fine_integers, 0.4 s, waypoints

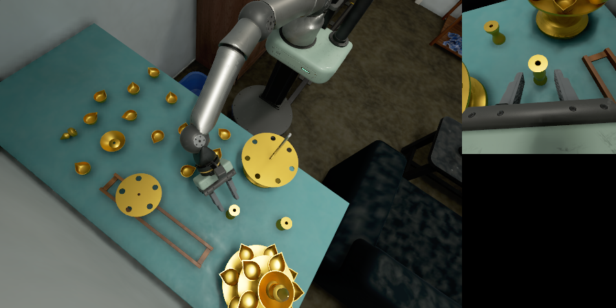R 790 177 88, 20 74 -65, 97 -26 0, 48. Camera 968 186 808, -39 -12 -91, -58 80 15
79011,17725,8788,-19508,-15041,-9094,4793

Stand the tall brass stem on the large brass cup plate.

79898,21129,3979,-19523,-15026,-9081,4793
